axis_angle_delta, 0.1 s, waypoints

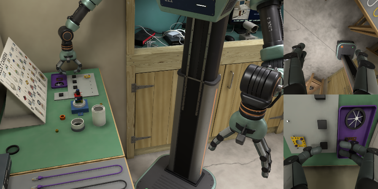R 173 -653 877, 1 -1 -100, 79 -61 2, 40, tips 0 -29 129, 12 28 131, -12 28 131. L 489 382 1089, 0 0 -100, 0 -100 0, 126, tips 0 75 145, 12 -74 147, -12 -74 147. Base. Camera 1096 472 1627, -70 -48 -53, -58 82 3

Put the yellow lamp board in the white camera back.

right position: 0.1 -0.1 0.0; rotation: 0.42 -0.39 0.82 0.6; gripper: 4.1; thumb: 0.0 -0.1 0.0; index: 0.0 0.0 0.0; middle: 0.0 0.0 0.0
left position: 0.0 0.1 0.0; rotation: -0.57 -0.82 0.00 0.1
base: 0.0 0.0 0.0
